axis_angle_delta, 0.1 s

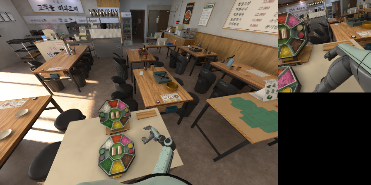R 459 260 893, -39 59 -70, 84 55 0, 115, tips 20 -13 148, 30 121 150, 8 125 150, -14 49 79. Base. Head 38 40. Camera 97 52 1764, 60 47 -64, 61 -79 0

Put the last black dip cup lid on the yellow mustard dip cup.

position: 0.0 0.0 0.0; rotation: -0.56 -0.43 -0.71 0.7; gripper: 11.3; thumb: 0.0 0.6 0.1; index: 0.1 0.0 -0.1; middle: 0.0 -0.1 -0.1; ring: 0.0 0.0 0.0
base: 0.0 0.0 0.0
